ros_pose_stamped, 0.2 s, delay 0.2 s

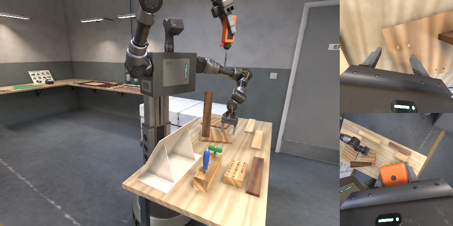R 540 -38 734, 20 38 -90, 88 -47 0, 42. L 299 379 72, -3 -2 -100, -96 -27 3, 78. Base. Camera 1084 -772 636, -76 57 -30, 60 80 1
right_pose: {position: {x: 0.5398, y: -0.0380, z: 0.7338}, orientation: {x: -0.837, y: -0.500, z: -0.190, w: 0.113}}
right_gripper: {position: 0.0418}
left_pose: {position: {x: 0.2988, y: 0.3790, z: 0.0717}, orientation: {x: 0.797, y: -0.604, z: -0.007, w: 0.015}}
left_gripper: {position: 0.0778}
base: {forward: 0.0000, left: 0.0000, turn_left: 0.000}

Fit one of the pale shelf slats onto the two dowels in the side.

right_pose: {position: {x: 0.5395, y: -0.0379, z: 0.7344}, orientation: {x: -0.837, y: -0.500, z: -0.190, w: 0.113}}
right_gripper: {position: 0.0318}
left_pose: {position: {x: 0.3032, y: 0.3940, z: 0.0778}, orientation: {x: 0.902, y: -0.429, z: -0.021, w: 0.049}}
base: {forward: -0.0001, left: 0.0000, turn_left: 0.000}
